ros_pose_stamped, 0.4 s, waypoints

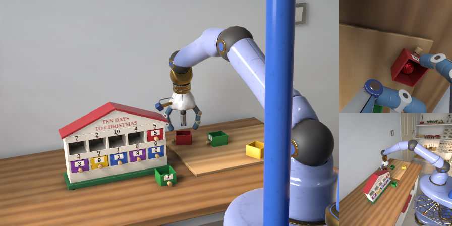R 680 81 72, 14 -5 -99, 94 -30 15, 65, tips 0 29 102, 40 24 147, -40 23 147. Base. Camera -856 625 683, 90 -29 -32, -32 -95 -5
pose: {position: {x: 0.6797, y: 0.0811, z: 0.0718}, orientation: {x: 0.806, y: 0.587, z: 0.043, w: 0.063}}
gripper: {position: 0.0652}
thumb: {thumb_x: 0.0000, thumb_y: 0.0287, thumb_z: 0.1018}
index: {index_x: 0.0403, index_y: 0.0235, index_z: 0.1467}
middle: {middle_x: -0.0403, middle_y: 0.0230, middle_z: 0.1466}
base: {forward: 0.0000, left: 0.0000, turn_left: 0.000}

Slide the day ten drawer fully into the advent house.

pose: {position: {x: 0.6792, y: 0.0810, z: 0.0687}, orientation: {x: 0.806, y: 0.588, z: 0.043, w: 0.063}}
gripper: {position: 0.0660}
thumb: {thumb_x: 0.0000, thumb_y: 0.0286, thumb_z: 0.1019}
index: {index_x: 0.0410, index_y: 0.0237, index_z: 0.1468}
middle: {middle_x: -0.0410, middle_y: 0.0231, middle_z: 0.1466}
